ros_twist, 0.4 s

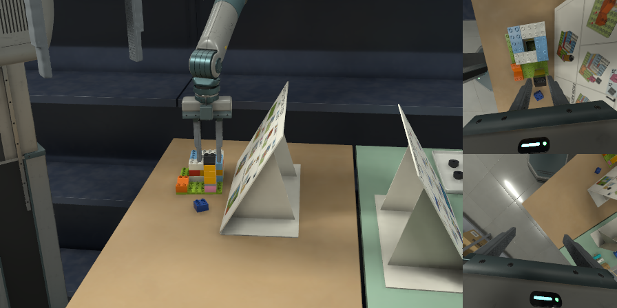R 713 -5 1376, 0 0 -100, 0 100 0, 128. L 249 471 928, 0 0 -100, 59 81 0, 42. Base. Camera 1545 -321 1604, -76 51 -40, 56 83 -2

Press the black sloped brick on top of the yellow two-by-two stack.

right_twist: {linear: {x: 0.000, y: 0.000, z: 0.000}, angular: {x: 0.00, y: 0.00, z: 0.00}}
right_gripper: {position: 0.128}
left_twist: {linear: {x: 0.008, y: -0.007, z: 0.087}, angular: {x: 0.02, y: 0.01, z: 0.00}}
left_gripper: {position: 0.082}
cmd_vel: {linear: {x: 0.000, y: 0.000}, angular: {z: 0.000}}
